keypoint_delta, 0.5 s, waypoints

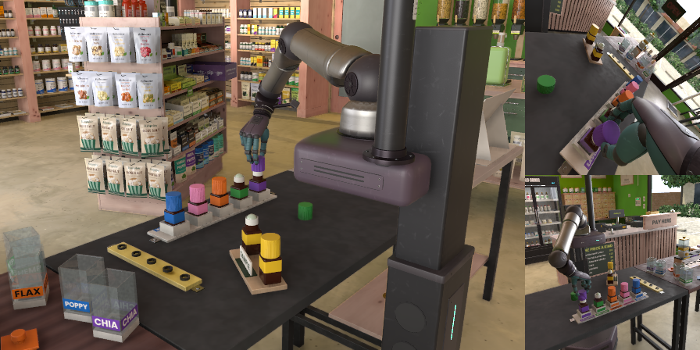R -14 440 1558, -1 100 0, -46 0 -89, 35, tips 15 21 124, 24 72 125, 6 71 125, -10 42 56, -22 42 51. Base. Camera 582, 0 30 95, 100 0 0

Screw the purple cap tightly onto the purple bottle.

R498526499494500489506500515t500510498i499495499m500495498r500500501l501499501 B499500500
